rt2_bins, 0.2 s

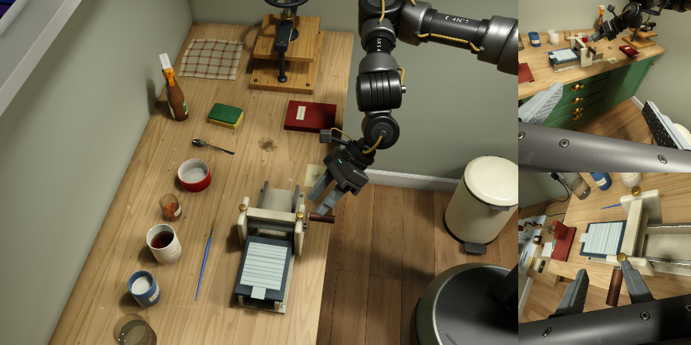R 557 -396 193, 75 0 -66, -31 -89 -35, 46. L 445 73 331, 8 -92 -39, -100 -7 -4, 110. Camera 924 24 1068, -28 -52 -81, -83 55 -7

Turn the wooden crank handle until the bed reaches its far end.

0 122 127 121 146 127 104 148 128 128 128 128 128 128 0
